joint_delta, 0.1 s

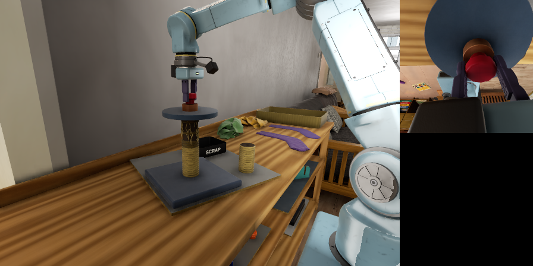R joints 35 27 50 89 -47 89 -20, 555 -11 291, 0 0 -100, 19 -98 0, 38. Torso joints 433. Camera 127 489 361, 58 -77 -26, -80 -60 0

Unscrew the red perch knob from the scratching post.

R540507554513476510254490
